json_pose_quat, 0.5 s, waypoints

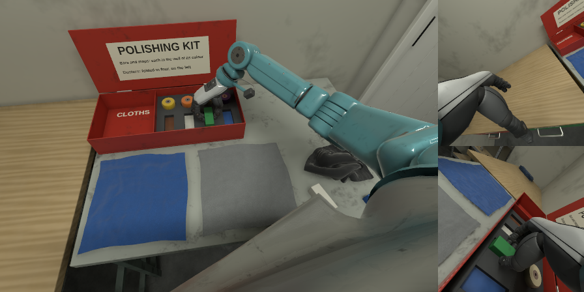R 547 -257 881, 1 0 -100, 40 92 0, 24, tips 15 24 125, 21 63 125, 3 63 126. L 334 459 1198, 0 0 -100, -100 0 0, 96, tips 15 12 123, 21 -106 124, 4 -106 125. Base. Head -31 54. Camera 117 -38 1391, 50 -30 -81, -52 -85 0
{"right": {"position": [0.547, -0.257, 0.881], "rotation": [0.005, 0.206, 0.979, -0.001], "gripper": 0.024, "thumb": [0.015, 0.024, 0.125], "index": [0.021, 0.063, 0.125], "middle": [0.003, 0.063, 0.126]}, "left": {"position": [0.334, 0.459, 1.198], "rotation": [0.000, -0.707, 0.707, 0.000], "gripper": 0.096, "thumb": [0.015, 0.012, 0.123], "index": [0.021, -0.106, 0.124], "middle": [0.004, -0.106, 0.125]}, "base": [0.000, 0.000, 0.000], "head": [-0.547, 0.951]}

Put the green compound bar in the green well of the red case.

{"right": {"position": [0.547, -0.258, 0.880], "gripper": 0.036, "thumb": [0.015, 0.018, 0.125], "index": [0.021, 0.072, 0.125], "middle": [0.003, 0.073, 0.126]}, "head": [-0.545, 0.951]}
